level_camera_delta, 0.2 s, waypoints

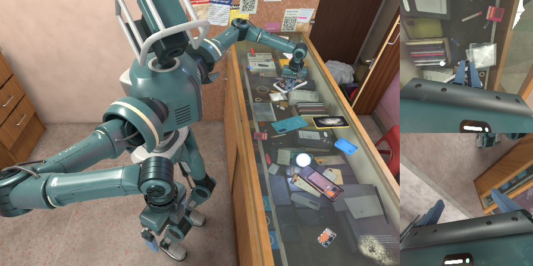R -88 621 287, 0 100 0, 49 0 87, 110. L 448 825 1114, -2 100 0, -96 -1 27, 8. Base. Camera 882, -1 72 70, 100 2 0

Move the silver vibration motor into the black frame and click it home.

R500500500 L505501540501488500492 B500500500
